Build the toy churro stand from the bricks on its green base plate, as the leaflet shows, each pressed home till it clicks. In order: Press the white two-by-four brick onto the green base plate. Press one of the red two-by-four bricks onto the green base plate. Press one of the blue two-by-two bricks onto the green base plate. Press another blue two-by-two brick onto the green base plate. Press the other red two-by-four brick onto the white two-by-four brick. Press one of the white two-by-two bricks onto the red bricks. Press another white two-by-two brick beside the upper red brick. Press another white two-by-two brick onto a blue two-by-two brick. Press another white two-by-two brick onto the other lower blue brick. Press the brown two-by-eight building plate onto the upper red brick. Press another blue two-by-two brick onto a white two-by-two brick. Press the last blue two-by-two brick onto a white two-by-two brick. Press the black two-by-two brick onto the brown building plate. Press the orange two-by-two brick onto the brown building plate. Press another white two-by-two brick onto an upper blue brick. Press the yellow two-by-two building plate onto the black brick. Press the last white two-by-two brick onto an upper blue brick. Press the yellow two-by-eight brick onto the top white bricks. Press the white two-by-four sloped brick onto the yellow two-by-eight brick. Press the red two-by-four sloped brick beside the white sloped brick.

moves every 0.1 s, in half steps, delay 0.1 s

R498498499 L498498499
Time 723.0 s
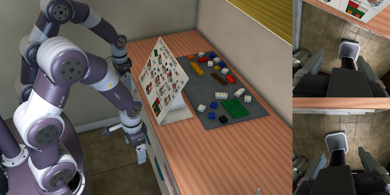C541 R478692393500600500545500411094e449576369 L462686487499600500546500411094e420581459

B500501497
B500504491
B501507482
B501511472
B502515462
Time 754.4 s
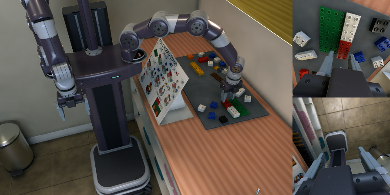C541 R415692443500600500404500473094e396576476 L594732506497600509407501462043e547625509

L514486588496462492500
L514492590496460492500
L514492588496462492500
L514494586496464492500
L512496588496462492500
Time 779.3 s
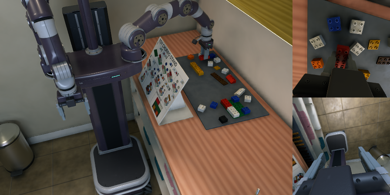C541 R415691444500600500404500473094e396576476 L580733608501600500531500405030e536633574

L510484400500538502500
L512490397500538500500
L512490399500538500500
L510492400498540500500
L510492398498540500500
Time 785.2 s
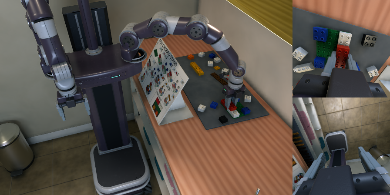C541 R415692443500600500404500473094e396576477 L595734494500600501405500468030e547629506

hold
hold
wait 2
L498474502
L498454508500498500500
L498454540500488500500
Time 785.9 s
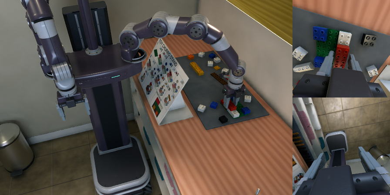C541 R415692443500600500404500473094e396576477 L595733494499600501405500468043e547627507

L493468576500478500500
L492482602500470500500
L492490610500468500500
L492496610500468500500
L491500610500468500500
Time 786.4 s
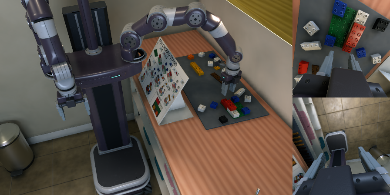C541 R415692444500600500404500473094e396576477 L594726513499600501413500450043e546619518

L491502610502468500500
L493502610502468500500
L493502610502468500500
L493504610500468500500
L493506610500468498500
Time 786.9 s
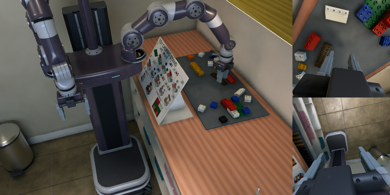C541 R415692443500600500404500473094e396576476 L592726541499600500431500427043e546618535

L492506608502468498500
L493506610502468500500
L492508608502468500500
L492510608500468500500
L492512608500470500500
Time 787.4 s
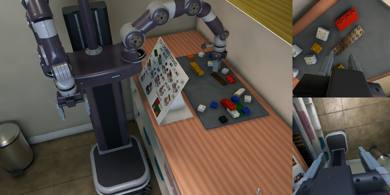C541 R415692444500600500404500473094e396576476 L591728567499600500453500412043e544623552

L492514606502470500500
L494516600502470498500
L495516578502476498500
L496514552502484500500
L497508526
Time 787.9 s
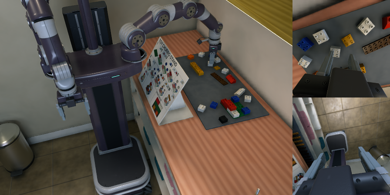C541 R415691444500600500404500473094e396576476 L589732594500600499479499402043e541634567

hold
hold
hold
hold
hold
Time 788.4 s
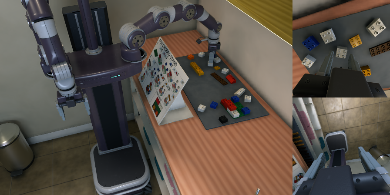C541 R415691444500600500404500473094e396576476 L589734599500600500483500401043e541636568

L500498496
hold
hold
L498498498
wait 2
L498512500
L498524500
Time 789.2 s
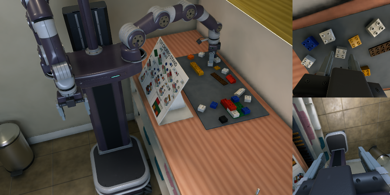C541 R415691444500600500404500473094e396576476 L589734599500600500483500401043e541636568

L498530500
L498528500500500498500
L498518498
hold
hold
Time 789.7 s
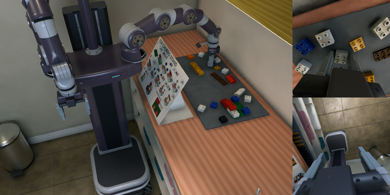C541 R415691444500600500404500473094e396576477 L589741599500600500483500401043e541642569

L498496500
hold
hold
L498498498500500500460
L498498498500500500460
L498498498500500500465
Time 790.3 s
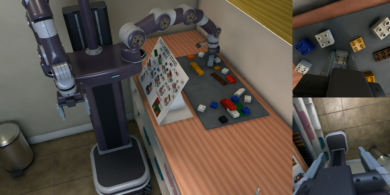C541 R415691444500600500404500473094e396576476 L589741599500600500483500401035e541642569

hold
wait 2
L500472500
L500448494500502500500
L499442464500512500500
L497454430500522500500
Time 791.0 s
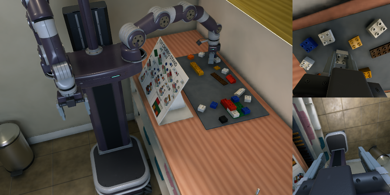C541 R415691444500600500404500473094e396576476 L589736599500600500482500402030e541638568

L498466406500530502500
L500476394500534502500
L499484388498536502500
L499486388498536500500
L499486388498536500500
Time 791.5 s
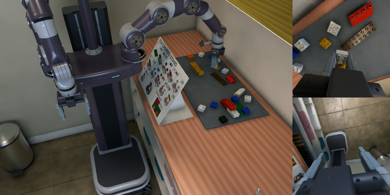C541 R415692444500600500404500473094e396576476 L590728573500600500455500411030e543623555

L499488388500538500500
L499490388500538500500
L499490388498536500500
L500492390498536500500
L502494390498538500500
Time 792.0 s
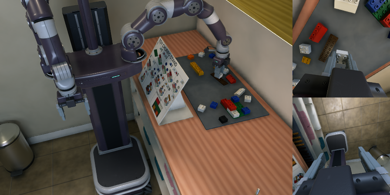C541 R415692444500600500404500473094e396576477 L590725544500600501429501430030e544616539

L501496388500538500500
L499496388500536500500
L499498390498536500500
L500500396498534500500
L501506420498528500500
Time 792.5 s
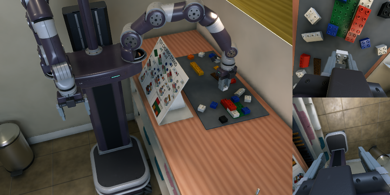C541 R415692443500600500404500473094e396576477 L591724516500600501410500457030e544615521

L500510446498518500500
L499506474498510500500
L498500492
hold
hold
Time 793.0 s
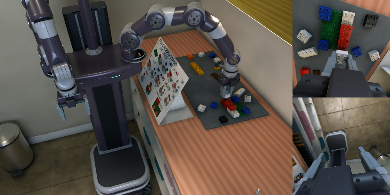C541 R415692443500600500404500473094e396576477 L591726506500600500405500468030e544618514

hold
L498498500
L498510500
L498530498
L498536498
L498524498
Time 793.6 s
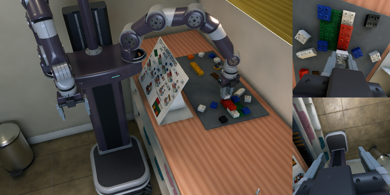C541 R415692443500600500404500473094e396576476 L591729506500600500405500468030e545620514

L498508498
hold
hold
hold
hold
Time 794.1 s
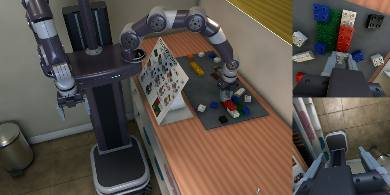C541 R415692443500600500404500473094e396576476 L591733505500600500405500468030e546623513

hold
hold
L498496502
hold
hold
L498498502
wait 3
L498500500
L498504500
L498506500
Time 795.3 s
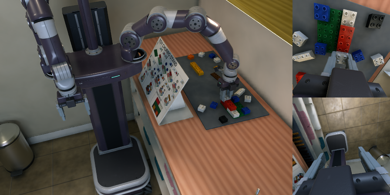C541 R415692443500600500404500473094e396576476 L591733505500600500405500468030e546623513

L498508502
L496512502
L496518502
L496520502
hold
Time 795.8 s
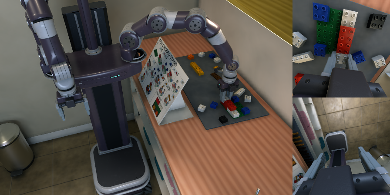C541 R415692443500600500404500473094e396576476 L591734505500600500405500468030e546625513

hold
L496508502
L496500502
L496498502
hold
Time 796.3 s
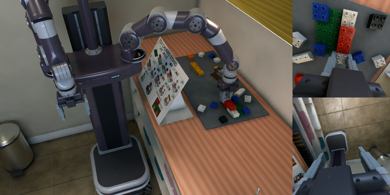C541 R415692443500600500404500473094e396576476 L591734505500600500405500468030e546625513

hold
L496498502502500500510
L496498502502500500506
hold
hold
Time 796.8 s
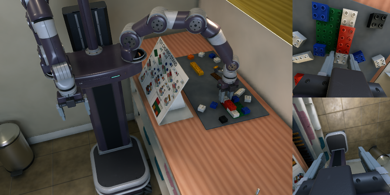C541 R415692443500600500404500473094e396576477 L591734505500600501405500468036e546624513

hold
hold
L498474500500500500507
L498452500500496500500
L492454498500484500500
L484470497498472500500
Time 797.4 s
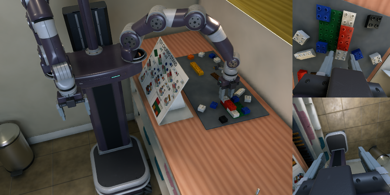C541 R415692443500600500404500473094e396576477 L591730505500600501406500467043e545621513

L478484497498464500500
L478490497500460500500
L480492495500460500500
L478492495500460500500
L478494495500460500500
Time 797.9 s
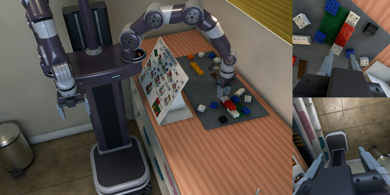C541 R415692443500600500404500473094e396576477 L586725504500600500423500437043e542615513

L478494497500460500500
L478494497500460502500
L478496497500460500500
L478496495498460500500
L478496495498460500500
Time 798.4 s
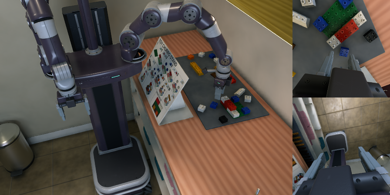C541 R415692443500600500404500473094e396576477 L581725503500600501451501413043e540612512

L478498497500460500500
L478500497500460500500
L478502495500460500500
L478504495500460500500
L478504497500460500500
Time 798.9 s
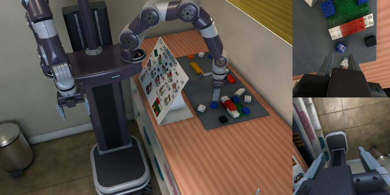C541 R415692443500600500404500473094e396576477 L576725501500600501485501401043e538610510

L478504497498462500500
L478504497498462500500
L478504495500460502500
L478504495500460500500
L478506495500460500500
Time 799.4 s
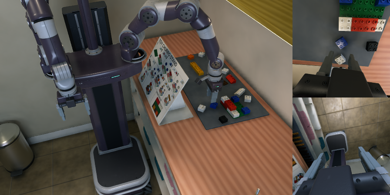C541 R415692443500600500404500473094e396576477 L571727500500600500521501402043e536609509

L478506497500460500500
L478506497498460500500
L480506497498460500500
L480508495500460500500
L478508495500460500500
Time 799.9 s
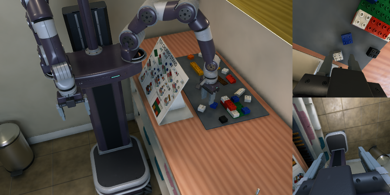C541 R415692443500600500404500473094e396576477 L566729498500600500555500417043e535609508

L478510497500460500500
L478510497500462500500
L478512497500464500500
L482512497500470500500
L488512498500478500500
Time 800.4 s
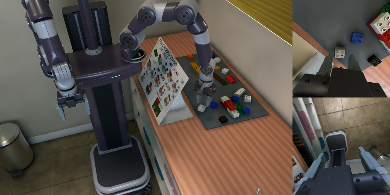C541 R415692443500600500404500473094e396576477 L561732497500600500580500440043e535611506

L494506500
hold
hold
L496510500
L496524500
L496532502
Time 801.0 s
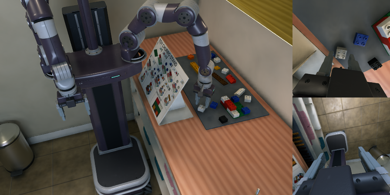C541 R415692443500600500404500473094e396576477 L560735497500600501584500446043e535613505

L498528502
L498516502
hold
hold
hold
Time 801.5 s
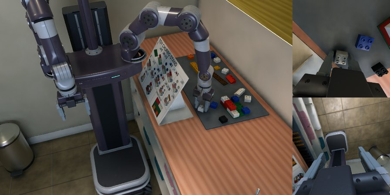C541 R415692443500600500404500473094e396576477 L560741497500600501584501446043e537618504

L498498500498500500460
L498500500498500500460
L498498502500500500468
hold
hold
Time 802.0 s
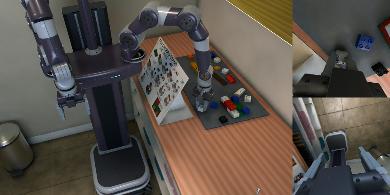C541 R415692443500600500404500473094e396576477 L560741497500600500584500446030e537618504

hold
L498474500
L500450498500498498500
L514440493500488500500
L530446489500478500500
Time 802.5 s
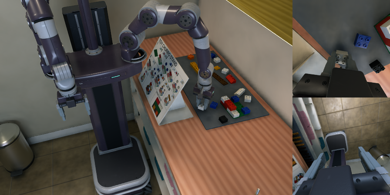C541 R415692443500600500404500473094e396576477 L560736497500600500584500446030e535613505

L543460484498472500500
L549472480498468500500
L551478480500466500500
L551478480500464500500
L549480480500464500500
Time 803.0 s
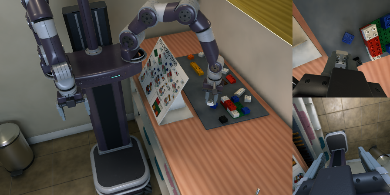C541 R415692443500600500404500473094e396576477 L571726492500600500595500469030e536610505

L549484480498466498500
L549486480498466498500
L551488482500466500500
L551492482500466500500
L549500480500466498500
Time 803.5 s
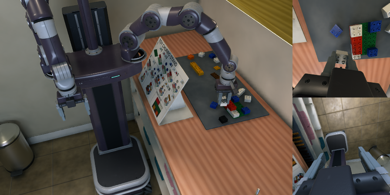C541 R415692443500600500404500473094e396576477 L585723487499600500600501501030e540615503

L549504480498466498500
L547506482498468498500
L537510486500476498500
L524512491500484498500
L510508496500492498500
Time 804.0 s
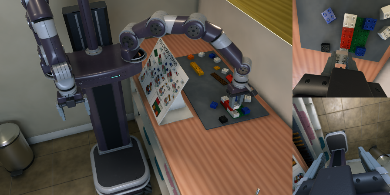C541 R415692443500600500404500473094e396576477 L598724482500600500596500529030e545626501

hold
hold
hold
L498520504
L498538506500500502500
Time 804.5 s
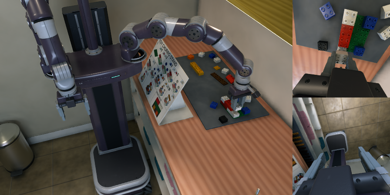C541 R415692443500600500404500473094e396576477 L599726482501600500595499532030e545628501

L498536508
L498516506
hold
hold
L496496502
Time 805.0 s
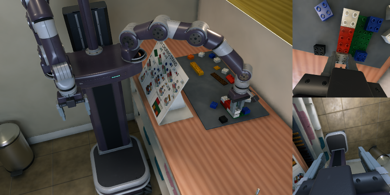C541 R415692443500600500404500473094e396576477 L599732483500600500595500532030e546633501

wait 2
L498498502
L496500502
L496502502
L496506502
L498510500
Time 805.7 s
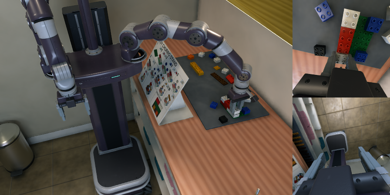C541 R415692443500600500404500473094e396576477 L599733483500600500595500532030e546633501

L498514500
L498520502500500500500
L498524502
L498526502
L498524502
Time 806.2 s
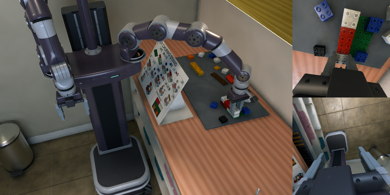C541 R414692444500600500404500473094e396576476 L599733483501600500595499532030e547635501

L498516502
L496508502
L496506502
hold
hold
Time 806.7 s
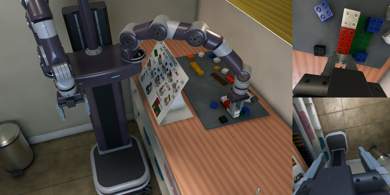C541 R415692443500600500404500473094e396576477 L599733483500600500595500532030e546634501

L498500502
L500496502
L500498502
L498500500
L496500502
hold
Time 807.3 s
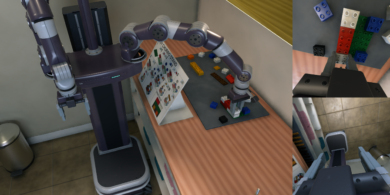C541 R415692443500600500404500473094e396576477 L599733483500600500595500532030e547634501

L496498502
L494498500
L496498500
hold
L498500500
